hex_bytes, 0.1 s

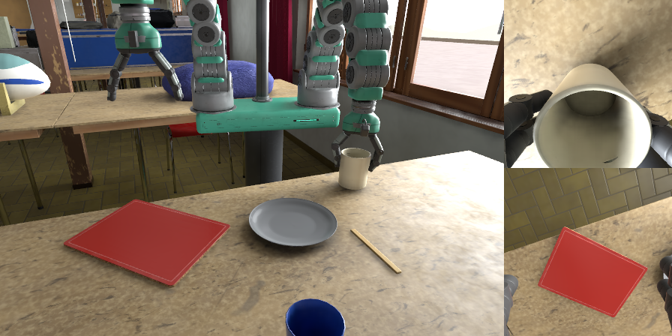R -240 151 762, 0 100 0, 100 0 6, 126, tips 0 -75 146, 12 74 147, -12 74 147. L 284 365 857, 0 100 0, -98 0 21, 69, tips 0 47 146, 12 -39 147, -12 -40 147. Camera 436, 0 40 92, 100 1 0

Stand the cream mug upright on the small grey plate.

80080080080080080000080080080080080080080080080088C84D78E80080080092A800800800800800800800800800
